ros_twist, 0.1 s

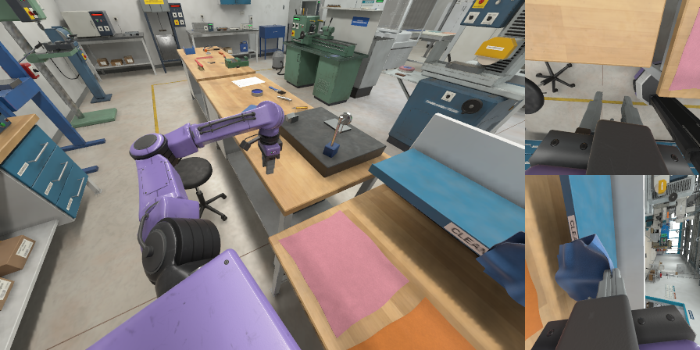R 533 -169 374, 88 0 -47, 47 0 88, 2. L 423 441 184, 0 0 -100, -34 -94 0, 34. Base. Head 52 45. Camera 101 64 639, 44 56 -71, 79 -62 0

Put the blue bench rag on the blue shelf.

right_twist: {linear: {x: 0.000, y: 0.000, z: 0.000}, angular: {x: 0.00, y: 0.00, z: 0.00}}
right_gripper: {position: 0.001}
left_twist: {linear: {x: 0.000, y: 0.000, z: 0.000}, angular: {x: 0.00, y: 0.00, z: 0.00}}
left_gripper: {position: 0.034}
cmd_vel: {linear: {x: 0.000, y: 0.000}, angular: {z: -0.40}}
head: {pan: 0.00, tilt: 0.00}
